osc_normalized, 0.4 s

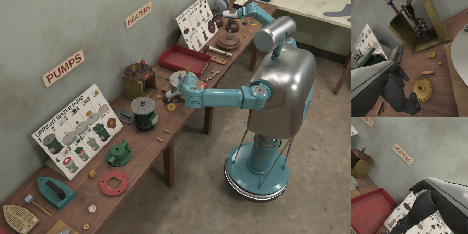R 542 -270 338, 41 9 -91, 89 19 42, 96, tips 15 -12 123, 21 106 124, 4 106 125. L 586 248 46, 0 0 -100, -77 -64 0, 22, tips 16 -20 108, 17 -69 107, 6 -43 74. Base. Camera -118 1330 1347, 36 -57 -74, -85 -53 0

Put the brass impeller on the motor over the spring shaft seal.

[0.000, 0.000, 0.000, 0.000, 0.000, 0.000, -1.00, 0.000, 0.000, 0.000, 0.000, 0.000, 0.000, 0.000, 0.000, 0.000, 0.001, -0.001, -0.004, 0.000, 0.000, 0.000, 0.75, -0.001, -0.036, -0.006, 0.004, 0.031, -0.007, -0.003, -0.003, -0.006, 0.000, 0.000, 0.000]
